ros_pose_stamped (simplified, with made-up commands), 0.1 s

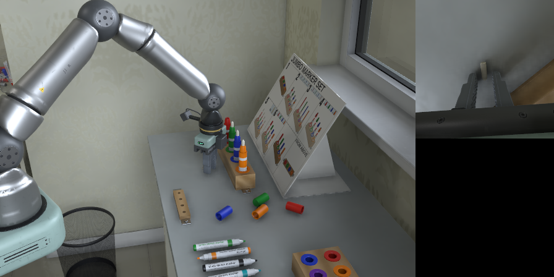R 596 -58 14, -2 5 -100, 93 37 0, 22. Base. Camera -209 -1051 763, 56 69 -46, 77 -64 -2
pose: {position: {x: 0.5957, y: -0.0584, z: 0.0142}, orientation: {x: -0.561, y: -0.828, z: -0.014, w: 0.020}}
gripper: {position: 0.0217}
base: {forward: 0.0000, left: 0.0000, turn_left: 0.000}

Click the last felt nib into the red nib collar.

pose: {position: {x: 0.5958, y: -0.0581, z: 0.0121}, orientation: {x: -0.560, y: -0.828, z: -0.014, w: 0.021}}
base: {forward: -0.0001, left: 0.0001, turn_left: 0.000}
